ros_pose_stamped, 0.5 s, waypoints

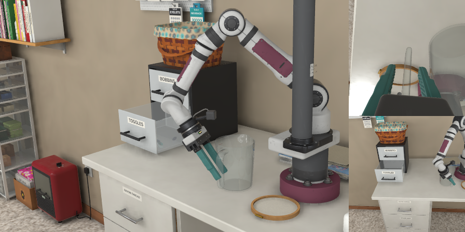R 158 210 80, -53 -22 -82, 36 -93 3, 36. Camera -765 1142 636, 74 -62 -28, -65 -75 -5
pose: {position: {x: 0.1583, y: 0.2105, z: 0.0802}, orientation: {x: 0.939, y: 0.168, z: -0.293, w: 0.067}}
gripper: {position: 0.0357}

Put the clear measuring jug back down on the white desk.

pose: {position: {x: 0.1924, y: 0.2256, z: 0.1670}, orientation: {x: 0.938, y: 0.173, z: -0.293, w: 0.068}}
